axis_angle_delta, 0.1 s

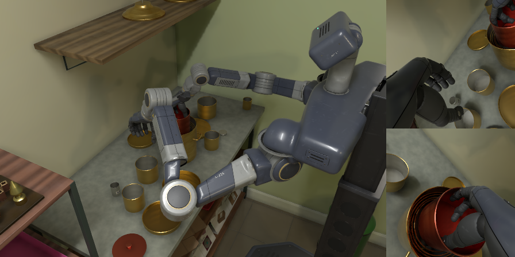R 611 28 197, -10 -5 -99, 92 38 -11, 54, tips 10 15 127, 24 104 123, 4 64 125, -13 106 124, -28 67 109. L 539 268 289, 0 0 -100, -97 24 0, 43, tips 15 -18 124, 21 -75 125, 4 -76 125, -12 -76 122, -28 -78 110. Base. Camera -154 879 970, 51 -63 -58, -78 -62 -1

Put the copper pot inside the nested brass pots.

right position: 0.0 0.0 -1.4; rotation: -0.15 -0.96 -0.23 0.1; gripper: 9.6; thumb: 0.3 -4.0 -1.0; index: 0.9 1.7 -0.8; middle: 0.0 0.0 0.0; ring: -1.2 1.9 -0.9; little: 0.0 0.0 0.0
left position: 0.0 0.0 0.0; gripper: 4.3; thumb: 0.0 0.0 0.0; index: 0.0 0.0 0.0; middle: 0.0 0.0 0.0; ring: 0.0 0.0 0.0; little: 0.0 0.0 0.0
